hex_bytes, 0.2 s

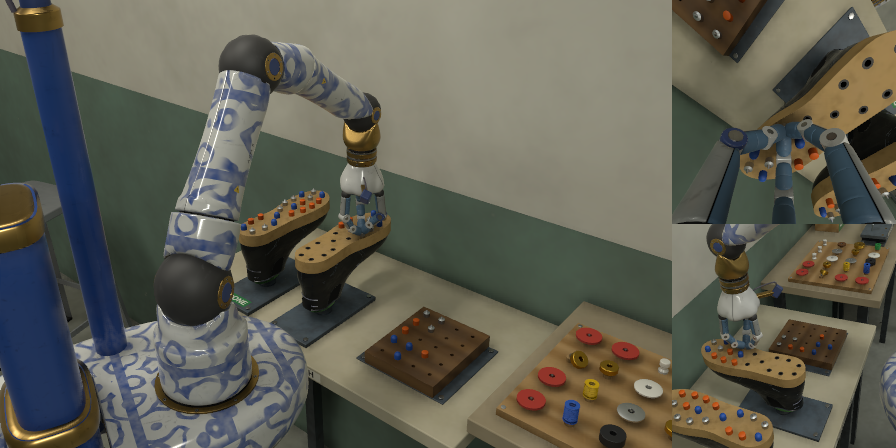R 37 687 1275, 0 100 0, -89 -1 45, 0, tips 0 -6 143, 8 5 144, -7 4 144. Base. Camera 862, -1 47 88, 100 2 0

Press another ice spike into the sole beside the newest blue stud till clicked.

8017FF79C800800800BF48007DA82682880B83D7E681883D800800800
